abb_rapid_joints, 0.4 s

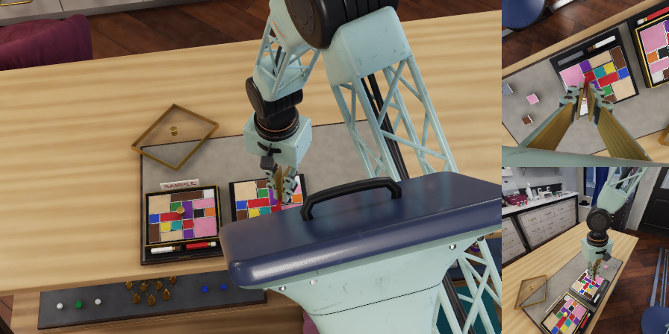R joints -22 42 114 -1 23 54, 685 260 882, 1 0 -100, 52 85 0, 8. Torso joints 155. Base. Camera -291 300 2301, 60 1 -80, -9 -99 -8
MoveAbsJ [-21.8,42.4,113.8,-0.7,23.3,53.9], vmax, fine, tool0;
g_MoveTo 8.3;
Set_torso [155.0];
Set_base [0.0,0.0,0.0];

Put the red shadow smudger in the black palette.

MoveAbsJ [-23.0,41.2,118.8,-0.6,20.2,85.4], vmax, fine, tool0;
g_MoveTo 5.9;
Set_base [0.0,-0.2,0.0];
